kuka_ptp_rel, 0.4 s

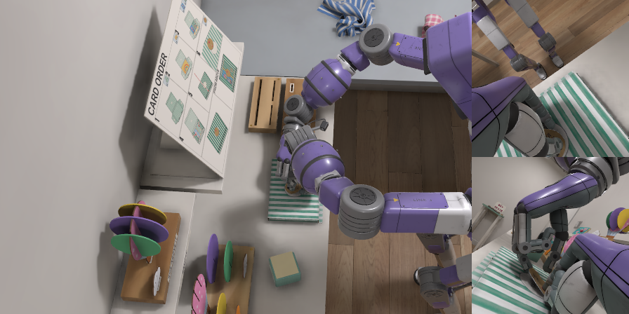R joints 105 36 -106 71 7 43 63, 565 -13 28, 9 64 -76, 11 75 65, 0, tips 22 44 80, 17 50 125, 6 44 74, -10 40 66. L joints 128 12 -112 80 -73 74 63, 538 13 44, 50 0 -86, 86 0 50, 6, tips 15 -31 124, 15 -62 125, 6 -44 74, -10 -40 66. Torso joints 364. Base. Camera 475 878 1596, 14 -52 -84, -99 -11 -9

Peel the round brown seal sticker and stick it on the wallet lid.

R: PTP_REL {A1 0.01, A2 0.02, A3 0.00, A4 0.05, A5 -0.01, A6 -0.04, A7 0.00}
R: SET_index({index_x 0.0, index_y -1.1, index_z 0.0})
L: PTP_REL {A1 0.01, A2 0.14, A3 -0.04, A4 0.33, A5 -0.09, A6 -0.11, A7 0.17}
L: GRIP(7.2)
